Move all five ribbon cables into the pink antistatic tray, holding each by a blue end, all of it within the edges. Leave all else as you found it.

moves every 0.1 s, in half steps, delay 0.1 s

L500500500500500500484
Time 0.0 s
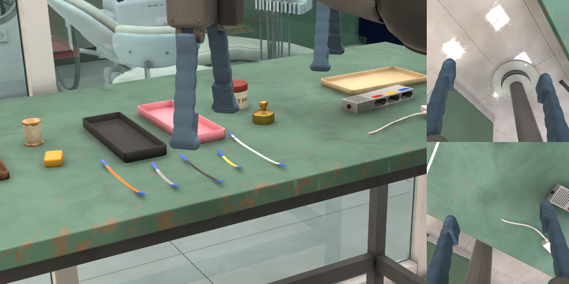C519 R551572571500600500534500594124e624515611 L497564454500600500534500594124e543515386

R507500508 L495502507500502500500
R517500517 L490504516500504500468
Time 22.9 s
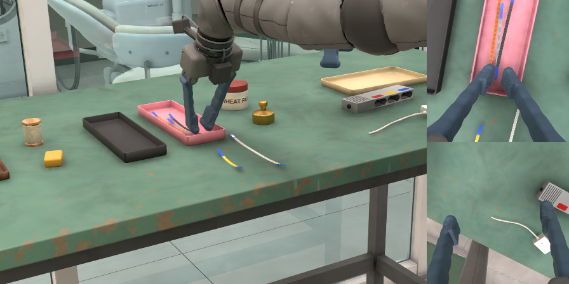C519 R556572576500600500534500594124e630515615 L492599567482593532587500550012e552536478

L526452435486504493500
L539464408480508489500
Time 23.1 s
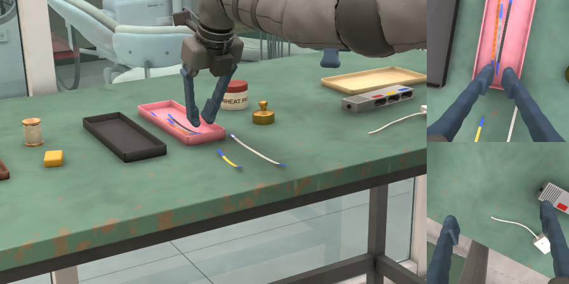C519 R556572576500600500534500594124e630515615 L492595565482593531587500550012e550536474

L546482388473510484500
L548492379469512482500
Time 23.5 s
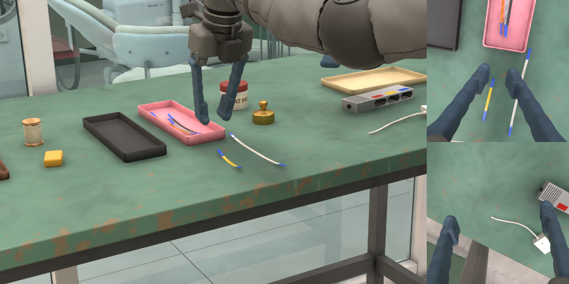C519 R556572576500600500534500594124e630515615 L499590548489597520589500546025e543537461

L546520391471508485500
L539528408475508487500
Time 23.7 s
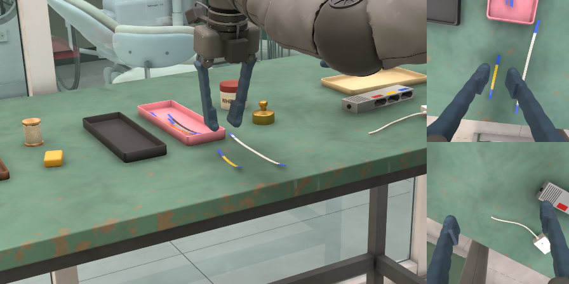C519 R556572576500600500534500594124e630515615 L503591538494599511590501543025e541537455

L527532437
L517532461
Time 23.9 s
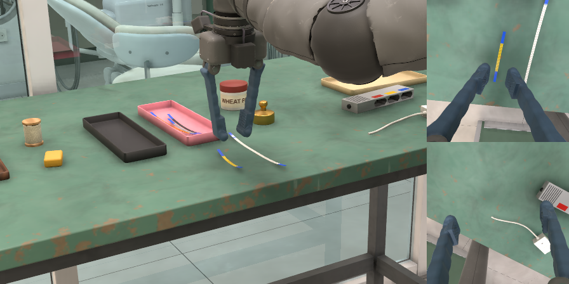C519 R556572576500600500534500594124e630515615 L507593529497600504591501541025e540538450

L510522481
L503512492
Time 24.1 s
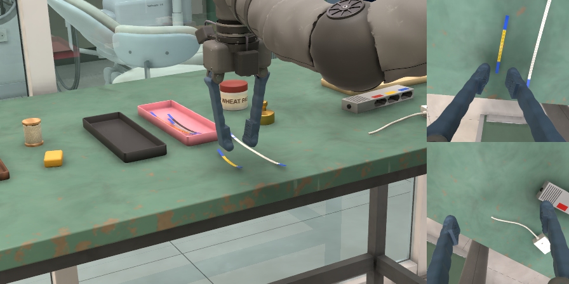C519 R556572576500600500534500594124e630515615 L509595525499600501592501539025e539539447

hold
hold
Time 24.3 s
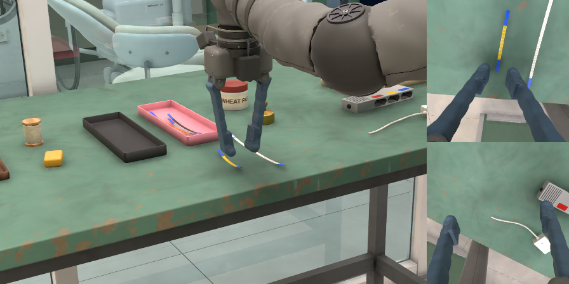C519 R556572576500600500534500594124e630515615 L509597525499600501592500539025e539540447

hold
hold
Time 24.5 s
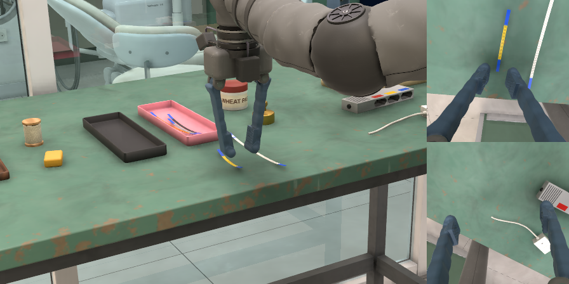C519 R556572576500600500534500594124e630515615 L509597524500600500592500539025e539540447

L500510500
L500522500
L500536500
